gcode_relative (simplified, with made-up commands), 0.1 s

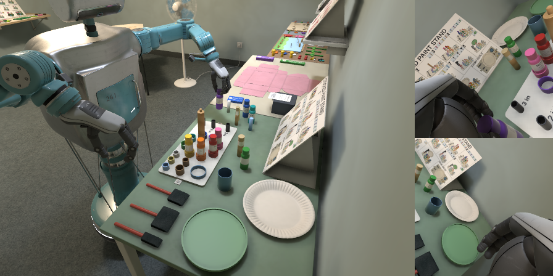R 485 -333 1074, 0 -1 -100, 92 38 0, 41, tips 15 19 124, 21 75 126, 4 75 125. L 455 308 941, -1 0 -100, -96 27 1, 20, tips 15 -28 124, 22 -64 125, 4 -64 125. Base. Camera 854 -592 1419, -37 71 -61, 89 45 -1

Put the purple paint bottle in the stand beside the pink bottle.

T1 G91 G1 X0.0 Y0.0 Z0.0 A0.0 B0.0 C0.0 S40.9
T2 G91 G1 X9.6 Y-18.6 Z-3.5 A0.1 B0.3 C3.4 S5.7
